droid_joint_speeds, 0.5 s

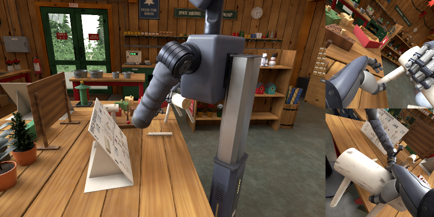R joints 21 53 -27 114 87 -80 -40, 391 -213 174, -16 0 -99, 19 98 -3, 68, tips 21 6 125, 20 95 126, 3 82 126, -13 84 122, -28 105 102. L joints 29 6 -52 61 110 -40 -10, 464 -167 92, -50 -83 -25, -87 50 6, 37, tips 15 -21 124, 24 -73 125, 6 -73 125, -10 -40 66, -21 -39 59. Torso joints 862. Base. Camera -374 806 562, 62 -72 -33, -75 -66 2

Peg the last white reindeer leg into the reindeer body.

[0.00, 0.00, 0.00, 0.00, 0.00, 0.00, 0.00, 0.45, 0.000, 0.000, 0.000, 0.000, 0.000, 0.000, 0.000, 0.000, 0.000, 0.000, -0.002, 0.000, 0.000, 0.000, 0.000, 0.21, 0.02, 0.01, -0.19, 0.07, -0.56, -0.82, 0.61, 0.000, 0.000, 0.000, 0.000, 0.000, 0.000, 0.000, 0.000, 0.000, 0.000, 0.000, 0.000, 0.000, 0.000, 0.000, 0.000, 0.000, 0.000, 0.000]
